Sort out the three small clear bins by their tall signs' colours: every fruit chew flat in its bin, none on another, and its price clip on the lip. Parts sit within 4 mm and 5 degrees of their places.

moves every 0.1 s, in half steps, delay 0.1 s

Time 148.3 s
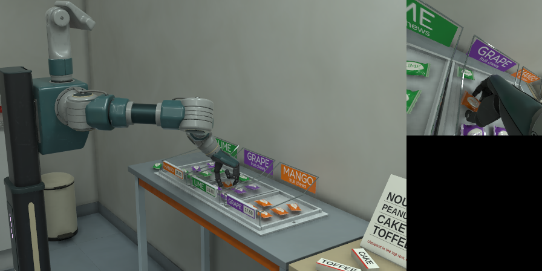C515 R518671729500600501599500515021t514522625i515572625m507543574r490540566l479539560e493589647

Rt501504499i501495499m500500499r500500499l500500499
R496506499t501505499i501493499m500500497r500500497l500500498
Rt501507499i501492499l501500497
R496506499498500501500i501492499m500500497r500500497
R496502499m500500497r500500497l501500497
R496490499
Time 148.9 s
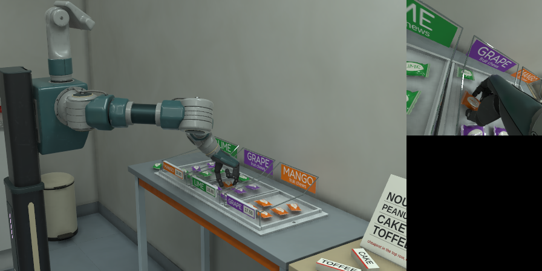C515 R519671729501600501599499515019t515523625i515571626m507543571r490540563l479539557e493589648

R497472497m500500497r500501498l500501498
R511436488500496500500e494464472
R527408474500492500500e488448449
R550394450500484500500m500501499r500501499l500501499e478450427
R570394433500476500500e470466409
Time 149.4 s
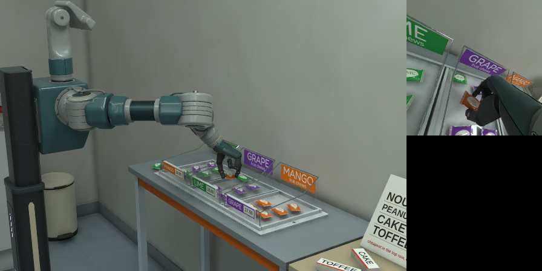C515 R521660726500600500598500518018t515523625i515570626m507543567r490541560l479540554e491583642

R586408419500472500500e467480412
R594430412500472500500e467488425
R594462412500470500500e474504444
R591490415501472497500e482512462
R576524427499476498500
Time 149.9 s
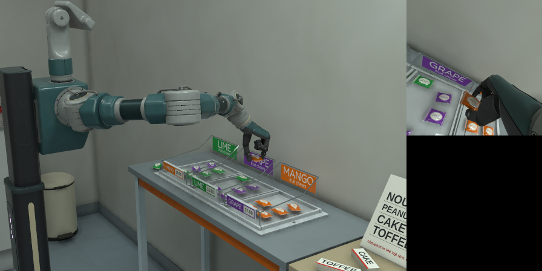C515 R544639705499600500591501541019t515523625i515570626m507544566r490542559l479541553e484578621

R557552444499482498500
R533578467499488498500
R514592485499494498500
R501588496
R496570499e507520514
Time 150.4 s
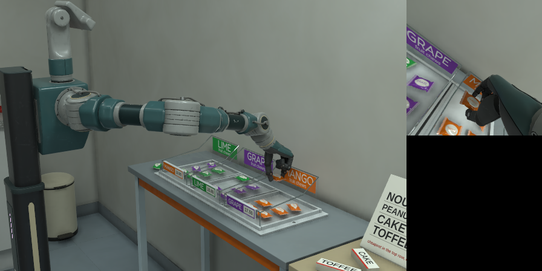C515 R558655693499600500584501554019t515523625i515570626m507544566r490542559l479541553e483585620

R494542502
R496516501
R497504499
hold
hold
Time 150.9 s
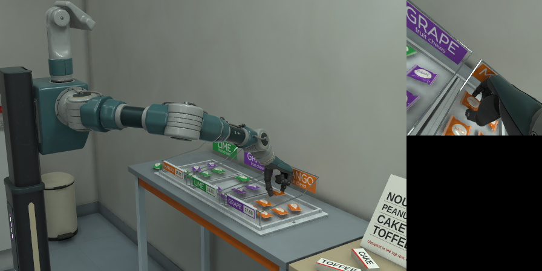C515 R558665692499600500584501554019t515523625i515570626m507544566r490542559l479541553e484587622

R496498501
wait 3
R498504501
R501512502
R501520502
R499522503t500505499i501495499
R496518501t500502500i500498500
